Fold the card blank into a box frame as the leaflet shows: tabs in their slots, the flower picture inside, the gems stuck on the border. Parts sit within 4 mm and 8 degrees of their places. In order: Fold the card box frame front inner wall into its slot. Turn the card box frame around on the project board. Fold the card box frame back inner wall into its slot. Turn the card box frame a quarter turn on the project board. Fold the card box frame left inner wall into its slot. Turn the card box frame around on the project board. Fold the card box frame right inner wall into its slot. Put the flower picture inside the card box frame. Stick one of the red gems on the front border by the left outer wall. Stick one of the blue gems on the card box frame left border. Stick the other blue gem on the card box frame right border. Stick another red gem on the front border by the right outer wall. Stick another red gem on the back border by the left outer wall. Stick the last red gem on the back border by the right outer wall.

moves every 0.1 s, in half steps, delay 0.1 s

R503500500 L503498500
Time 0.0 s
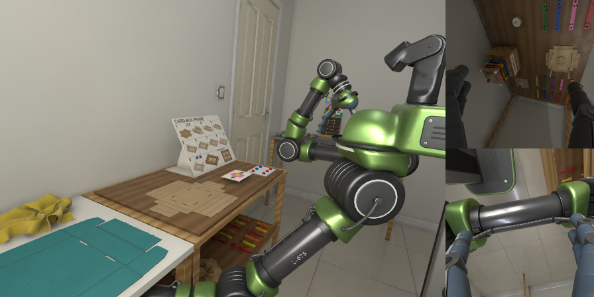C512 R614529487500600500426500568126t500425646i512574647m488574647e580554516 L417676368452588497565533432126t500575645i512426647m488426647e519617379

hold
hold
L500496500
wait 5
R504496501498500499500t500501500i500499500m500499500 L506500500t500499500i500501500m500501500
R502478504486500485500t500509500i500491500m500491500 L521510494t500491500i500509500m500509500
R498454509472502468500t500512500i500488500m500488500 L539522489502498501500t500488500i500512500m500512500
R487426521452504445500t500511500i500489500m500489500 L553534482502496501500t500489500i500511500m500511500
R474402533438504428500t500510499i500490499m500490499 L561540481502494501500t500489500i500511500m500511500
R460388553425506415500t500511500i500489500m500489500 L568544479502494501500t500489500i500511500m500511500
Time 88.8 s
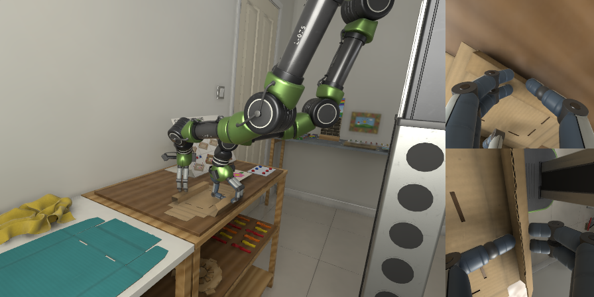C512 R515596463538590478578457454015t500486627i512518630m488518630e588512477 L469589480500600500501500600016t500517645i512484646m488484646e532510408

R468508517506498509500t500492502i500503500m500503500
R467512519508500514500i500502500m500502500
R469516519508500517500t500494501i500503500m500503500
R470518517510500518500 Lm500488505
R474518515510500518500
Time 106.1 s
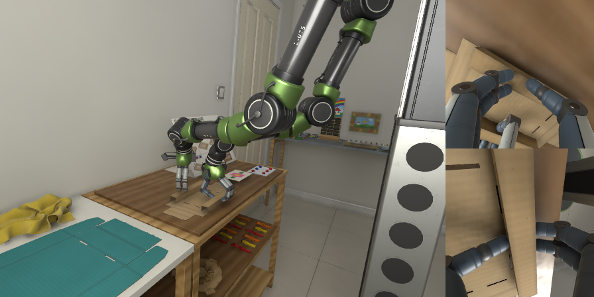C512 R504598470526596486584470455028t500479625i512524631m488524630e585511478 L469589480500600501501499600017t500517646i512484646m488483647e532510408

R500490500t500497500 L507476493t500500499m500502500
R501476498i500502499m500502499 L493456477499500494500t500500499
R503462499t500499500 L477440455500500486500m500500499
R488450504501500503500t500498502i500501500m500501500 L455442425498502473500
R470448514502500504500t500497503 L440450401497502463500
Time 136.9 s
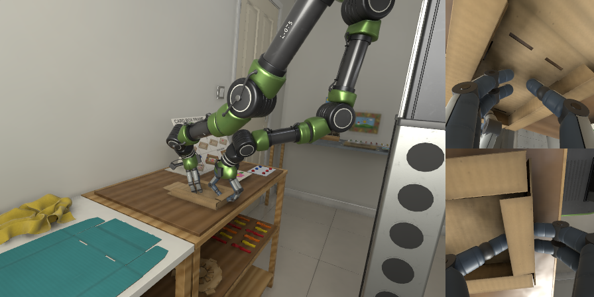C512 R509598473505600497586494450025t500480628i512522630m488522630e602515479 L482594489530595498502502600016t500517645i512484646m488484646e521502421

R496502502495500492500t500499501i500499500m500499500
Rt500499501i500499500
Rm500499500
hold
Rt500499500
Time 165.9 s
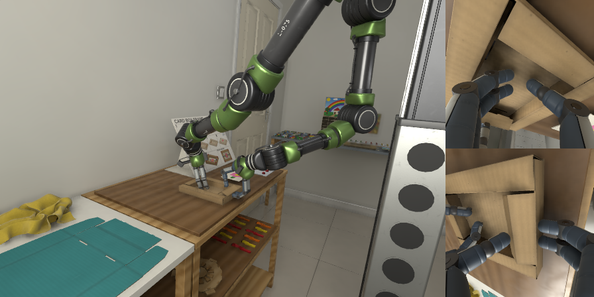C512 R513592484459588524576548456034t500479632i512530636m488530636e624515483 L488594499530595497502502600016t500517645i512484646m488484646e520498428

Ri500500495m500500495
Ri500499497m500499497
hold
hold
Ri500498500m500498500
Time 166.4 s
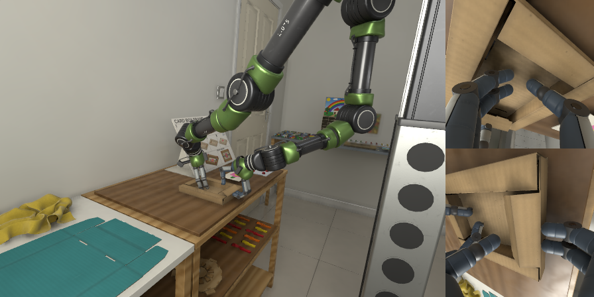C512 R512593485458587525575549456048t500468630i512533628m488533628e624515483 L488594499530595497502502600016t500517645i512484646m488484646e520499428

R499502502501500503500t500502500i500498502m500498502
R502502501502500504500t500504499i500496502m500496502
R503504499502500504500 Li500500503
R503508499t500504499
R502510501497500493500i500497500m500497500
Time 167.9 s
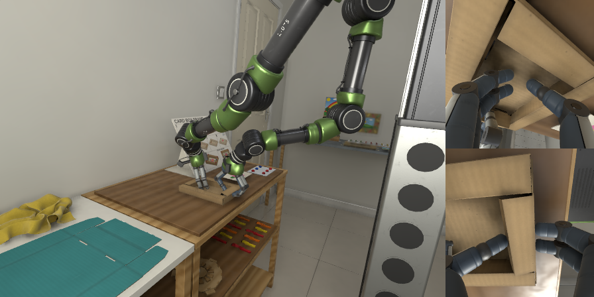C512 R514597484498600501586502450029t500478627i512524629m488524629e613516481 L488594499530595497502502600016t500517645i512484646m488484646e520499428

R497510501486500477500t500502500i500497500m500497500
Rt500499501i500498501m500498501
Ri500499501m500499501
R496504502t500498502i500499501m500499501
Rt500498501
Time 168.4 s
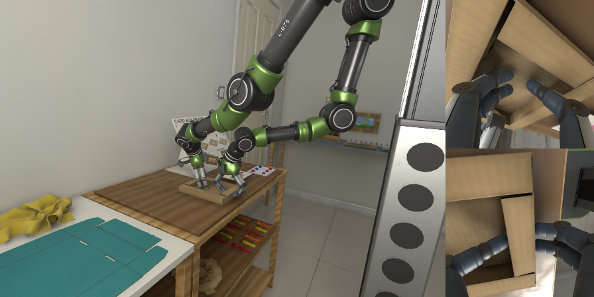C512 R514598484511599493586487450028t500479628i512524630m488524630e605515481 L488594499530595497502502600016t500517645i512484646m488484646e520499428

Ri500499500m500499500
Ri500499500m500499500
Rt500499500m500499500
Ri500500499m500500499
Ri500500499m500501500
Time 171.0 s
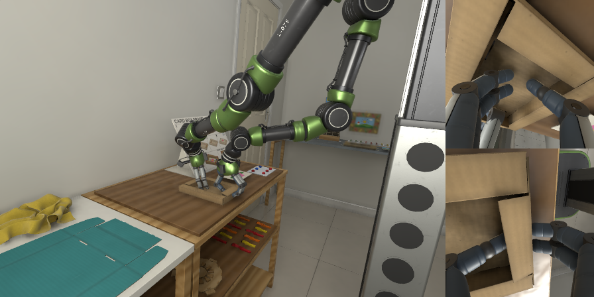C512 R516598483519598489584478451022t500481629i512520630m488520630e602515481 L488594499530595497502502600016t500517645i512484646m488484646e520499428

hold
hold
hold
R496502502501500503500 L503510495t500496500i500505501m500504500
R496502502505500508500i500499500m500499500 L503494495
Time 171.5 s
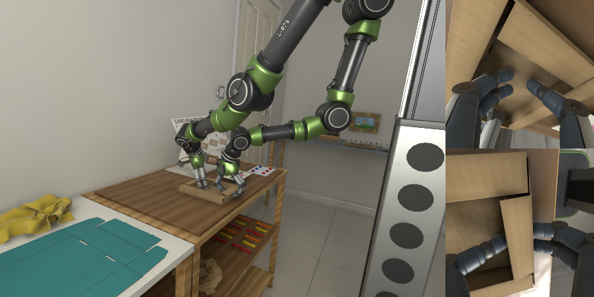C512 R516598483519598489584478451024t500480629i512521630m488521630e602515481 L488594499530595497502502600016t500517645i512484646m488484646e520499428

R496500502509500513500t500498500i500501500m500501500 L502472494i500504500m500504500
R499496502512500519500t500497500i500503500m500503500 L500452488504500498500
R502496501513500520500t500497500 L500446469508484491500t500494498i500506498m500506498
R504494498512500519500 L504454446514466485500t500489496i500509497m500509497
Rt500499500 L504466427519446477500t500499500i500501500m500501500
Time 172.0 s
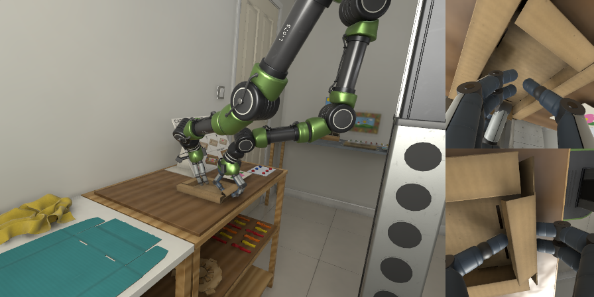C512 R514598484509600495586490450029t500478629i512524631m488524631e607515481 L487588497533594501498500600004t500511644i512490646m488490646e524504422

L505470418525434471500t500503502i500497501m500497501
R501500498501500503500i500499500 L511474415529424466500
L522478417530420464500
L544484426530420464500m500498501
Rm500499500 L562490440527426468500
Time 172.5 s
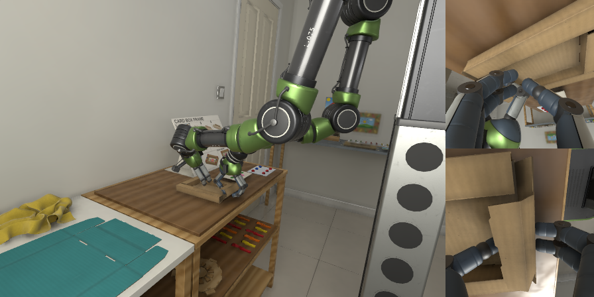C512 R514598484505600497586495450030t500477629i512524631m488524631e609515480 L490582482543583536451488586005t500512645i512489646m488490646e540513400

L576498458523442474500
L578504474515460484500
L571508493508478491500
Rt500499500 L558512508
L538518515
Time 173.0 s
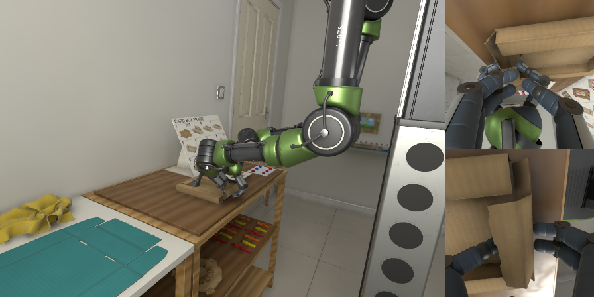C512 R515598484504600497586495450030t500477629i512524631m488524630e609515480 L504582476538571559423488563006t500512645i512489646m488489647e561515384

R500500500 L522522514
L512522507
L508522503
L506518502
L504514500i500496502
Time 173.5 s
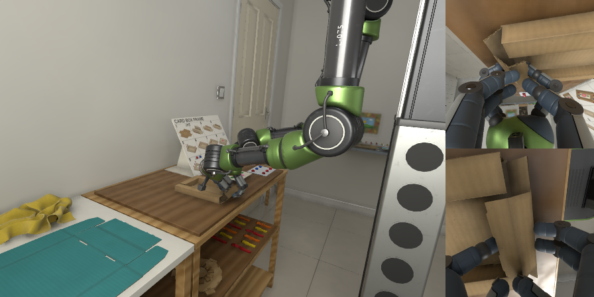C512 R514598484505600497586495450032t500475630i512524631m488525631e609515480 L507586478538571560423488563005t500512645i512492645m488489647e562515383

Rm500498499 Li500495502
Rm500497499 L502506501500500500500
Ri500498499 Li500495503
Li500494503
Rt500502499m500496498 L503502499
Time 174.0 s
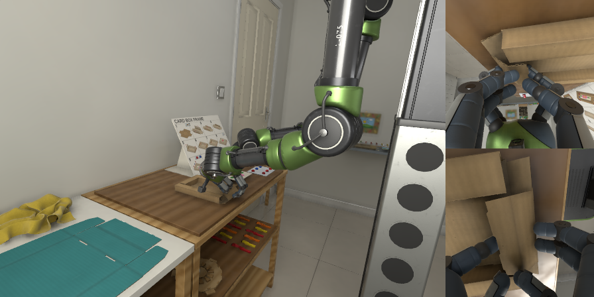C512 R514598484505600497586494450033t500475630i512524631m488525631e609515480 L507587478538571560423488563005t500512645i512491646m488489647e561515383

Li500494503
Li500493503
Rm500496498
Rt500502498i500498499m500495498 L503496499i500492503
L502486497
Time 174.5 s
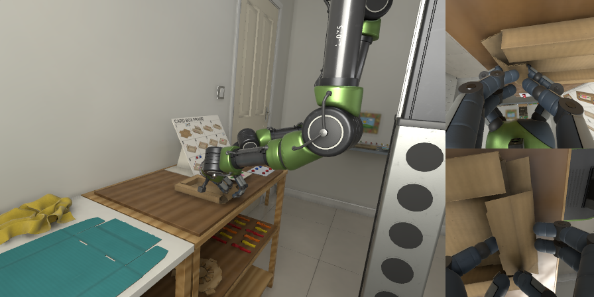C512 R514598484505600497586495450033t500475630i512524631m488525631e609515480 L507587478538571560423488563005t500512645i512491646m488489647e561515383

Rt500502498 L500474493i500492503
Rt500502499 L496466483
Rt500500501i500500501 L484466480
Ri500501501 L467476481i500499500
R503502499502498501500t500496501i500503500m500502500 L447486490499504502500i500504498
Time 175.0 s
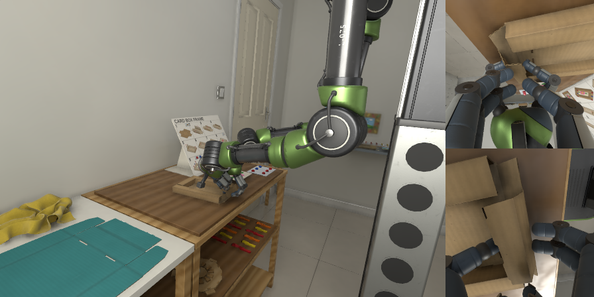C512 R514598484504600497586495450028t500477628i512522630m488521629e609515480 L506582475538571560423488563009t500512645i512483649m488489647e563515382

R502504501502492504500i500503500m500503501 L432496502497512505500i500505498
R501502503505490508500t500495500i500505500m500507501 L427500518491526511500
R498500503507492511500t500496500 L425502533486540519500i500503499
R498496503512496519500t500495500i500506500m500508501 L432504547480556525500t500505500i500497499m500495500
R497494501515498528500 L445508560476566530500
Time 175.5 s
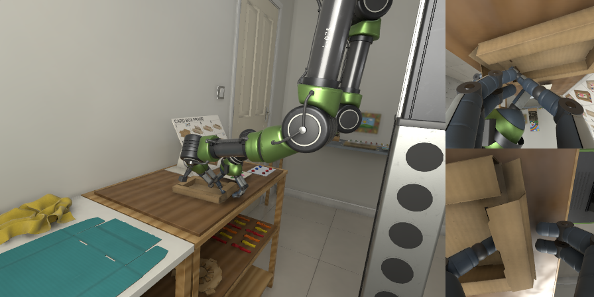C512 R514598484500600500589500454039t500471629i512527630m488526630e611516480 L492582478541576550435487574007t500512645i512488647m488489647e552515390

R500492500518498535500t500495503i500506503m500506503 L461510573474572533500i500496500m500496500
R500486500519500541500 L480512580474574533500
R503482499521500542500t500494506i500505506m500506506 L494516581475572532500
R504478498519500541500t500496504m500504504 L501524577476566530500
R505478496519498538500t500496505i500504505m500504505 L504530561482552524500
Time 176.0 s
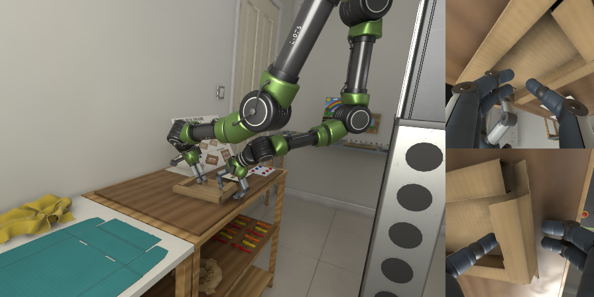C512 R513596485475596514585528455054t500464634i512535635m488535635e620515481 L485585492539591514482493598016t500517645i512484647m488484647e530509410

R505480496517498537500 L505534541488536516500
R506484494514498530500i500501501 L504538519494520510500
L503538507
L502536501
R501498498502500504500 L501532498
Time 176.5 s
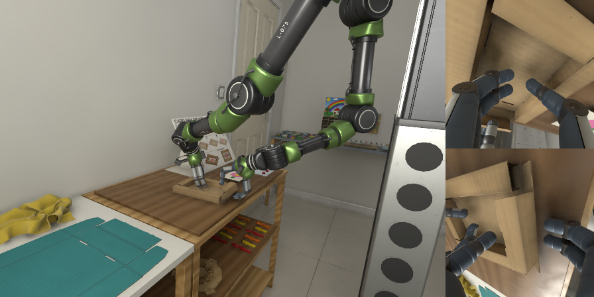C512 R513592485456587522577549460060t500461637i512538638m488538638e627515484 L486593499531595499503500600016t500517645i512484647m488484647e521501425

L501524498
hold
hold
Li500500503
Li500499504
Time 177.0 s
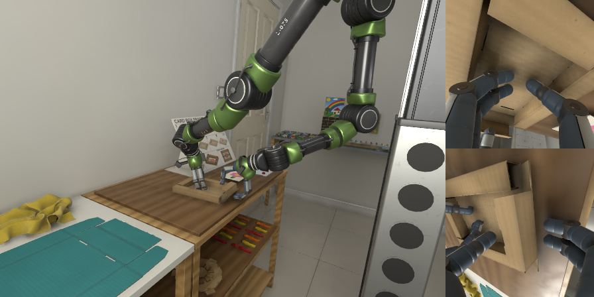C512 R514592484455586523577550461060t500461637i512537638m488538638e627515484 L486595499530595499503500600016t500517645i512484644m488484647e518498428

hold
hold
L500518496
Li500500504
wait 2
R489502488500494500500t500501498i500499499m500499499 Li500500504
R477504476500490500500t500504499i500497499m500497499 Li500500505
R469506466500490500500t500503496i500497496m500497496
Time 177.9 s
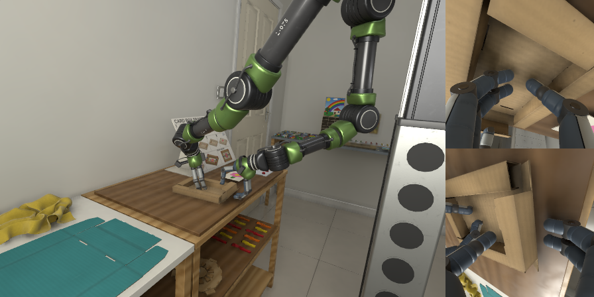C512 R513592484455586523577551461059t500461637i512537638m488538638e626515484 L486595499530595499502501600016t500517645i512484645m488484647e518498428

R467510465t500504499i500497499m500497499
R469512471t500510497i500493498m500493498
R472512477t500502497i500500499m500499499
R474506488t500506497i500496498m500496498 Li500499503
R475502498498500499500t500509496i500492497m500492497
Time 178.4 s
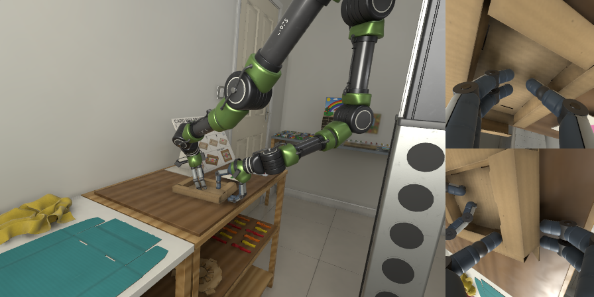C512 R508594477454586521579551465045t500470633i512531635m488532635e620515482 L486594499530595498502501600016t500517645i512484647m488484647e518498428

R478496505492500502500t500512495i500489496m500490496
R477492509485500505500t500495498i500502496m500502496
R481490512475500513500t500490499
R484488511465500518500t500487500i500506497m500505497
R493490512458502525500t500495500m500503498
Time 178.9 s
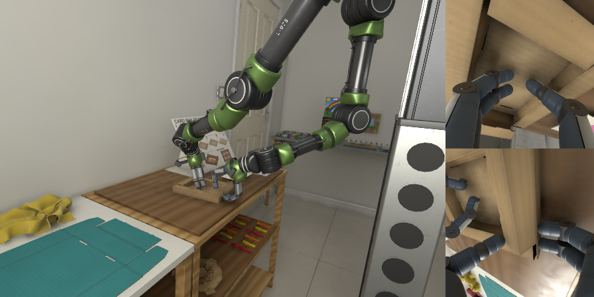C512 R504593477451586515577550461043t500471629i512530631m488531631e619516482 L486594499530595498502501600016t500517645i512484647m488484647e518498428

R497492512455504531500t500499500
R503494514454510532500t500502500
R505496515454518532500m500498499
R508498514455528531500i500498500m500497499 Li500499503
R507500516456538529500m500497500
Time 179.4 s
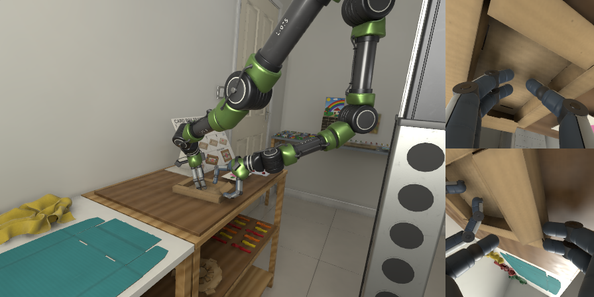C512 R503591479435575493564550442051t500467629i512535630m488535630e625515482 L486594499530595498502501600016t500517645i512484647m488484647e518498428

R504500517458548518500i500497500m500498501
R505504518459554505500i500496500
R504510517461554487500i500495500
R503514514463548477500i500495500m500500501
R500514507472532477500i500495500 Li500498503
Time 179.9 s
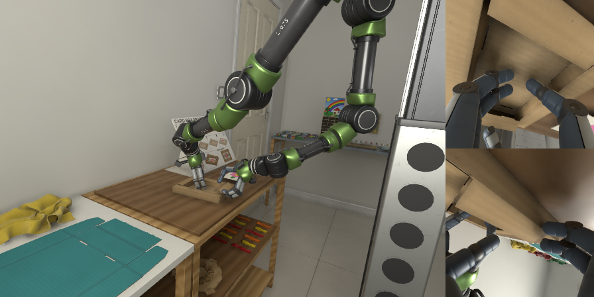C512 R505590482425566495535534413049t500467629i512534630m488532630e625515482 L486594499530595498502501600016t500517645i512484647m488484647e518498428

R498510503i500494500
R496506502494506491500
R496504502
Ri500495501
hold
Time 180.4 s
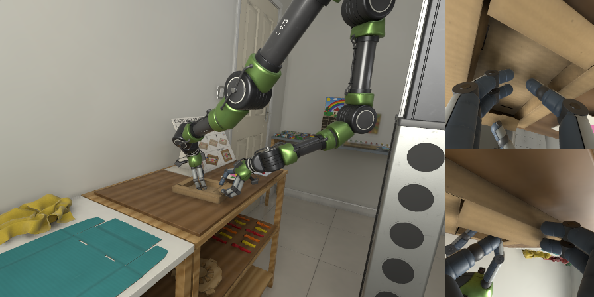C512 R506592483431572497525520405048t500467629i512533630m488532631e623515482 L486594499530595499502501600016t500517645i512484647m488484647e518498428

R495506504494504491500
R494512506485508479500i500495500
R493518507475510468500
R491520506473508464500
R491520504474500467500
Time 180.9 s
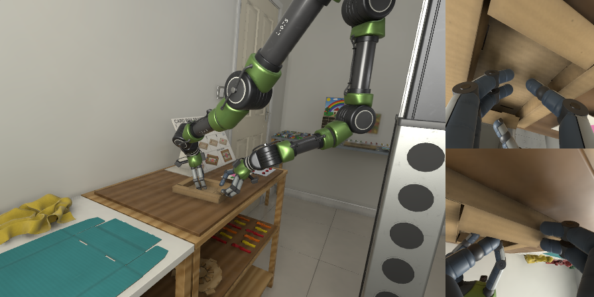C512 R506593484437578494523512403048t500467629i512532631m488532631e622515482 L486594499530595499502501600016t500517645i512484646m488484647e518498428

R489520502478492474500
R490516501485490483500
R492512502
hold
R493510503499498497500i500497500 Li500497503
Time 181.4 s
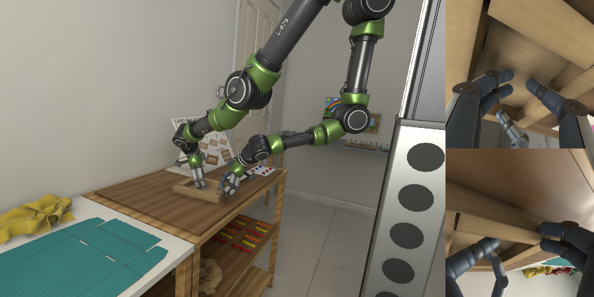C512 R506595483451585481527494404047t500467629i512531630m488531630e617516481 L486594499530595499503501600016t500517645i512484646m488484647e518498428

hold
Ri500497501
Ri500497501m500500502
R494510501i500498501
R496512500492494497500t500504499i500497500m500498501
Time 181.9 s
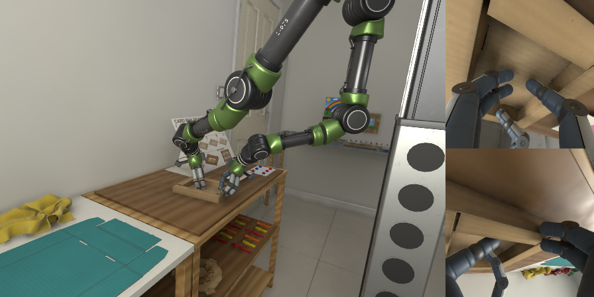C512 R506595483452585480527493404047t500467629i512531630m488532630e617516481 L486594499530595499503501600016t500517645i512484646m488484647e518498428

R496514495484490495500m500497500
R494514494480486494500
R495514492478486493500
R498514492480486494500t500504499i500497500m500497501
R498512492483488494500i500496499
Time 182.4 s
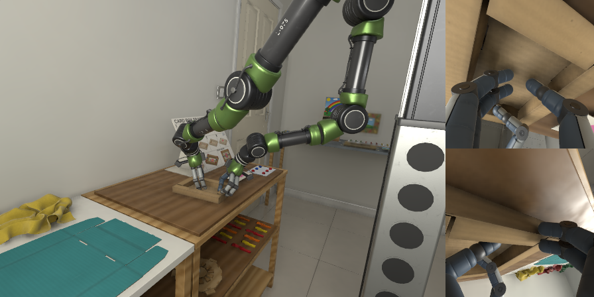C512 R506596482456584467534481408043t500470629i512529630m488529629e616516481 L486594499530595499502501600016t500517645i512483646m488484647e518498428

R497510493488492497500t500505499m500497501
Rt500505499i500496499m500497501
hold
Rt500506499i500495499m500496501 Li500499503
hold
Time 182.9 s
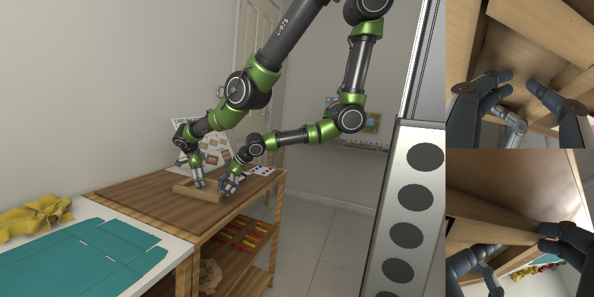C512 R506596482459582460538475411041t500471628i512529630m488528629e615516481 L486594499530595498502501600016t500517645i512483646m488484647e518498428

Rt500507498i500494498m500496500
hold
R497508498501502498500t500508497i500493497m500495499
R497508501503504499500t500509497
R496508502506504499500t500510497i500492497m500493499
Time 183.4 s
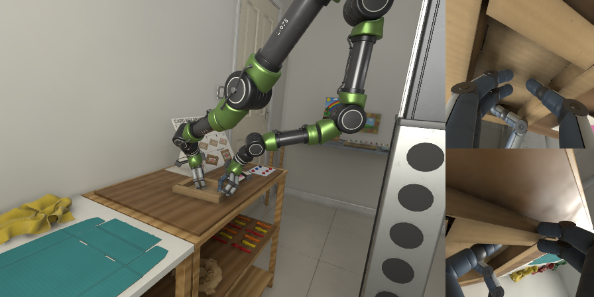C512 R506596482459582460537475411040t500471628i512528630m488528629e615516481 L486594499530595498502501600016t500517645i512483646m488484647e518498428

R495508504506504499500t500508498m500494500 Li500499504
Rt500507498i500491497m500493500
R496510502t500507498i500490497m500493500
R496510502500500500500t500508497i500488496m500492499
R496510502498500499500i500488497
